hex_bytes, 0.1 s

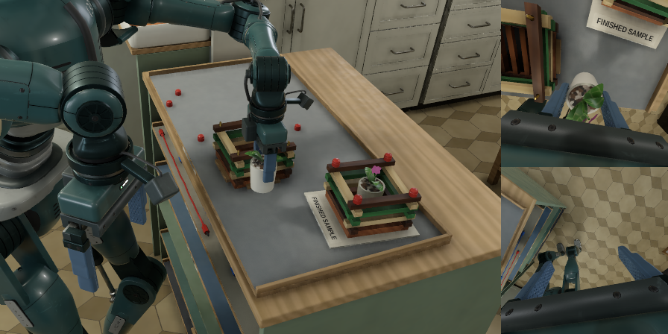R -144 490 467, 0 100 0, -32 0 -95, 110. L 59 659 859, 1 100 0, 27 0 -96, 53. Base. Camera 781, 3 61 79, 100 -5 0

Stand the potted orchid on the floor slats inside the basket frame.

8008008008008008000008047227678037F398B89D800800800
